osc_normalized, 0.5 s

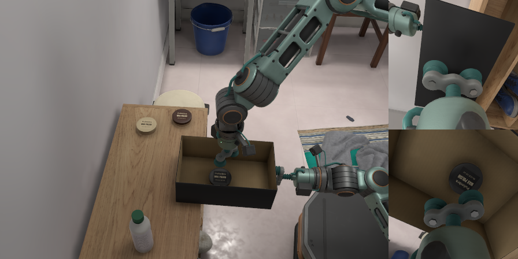R 558 64 629, -1 0 -100, 57 82 0, 40. L 431 70 590, 99 14 2, 2 0 -100, 0. Camera 513 673 1419, 14 -65 -75, -98 -21 0

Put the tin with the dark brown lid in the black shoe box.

[0.354, -0.459, 0.202, -0.001, -0.005, 0.000, -1.00, 0.000, 0.000, 0.000, 0.000, 0.000, 0.000, 1.00]
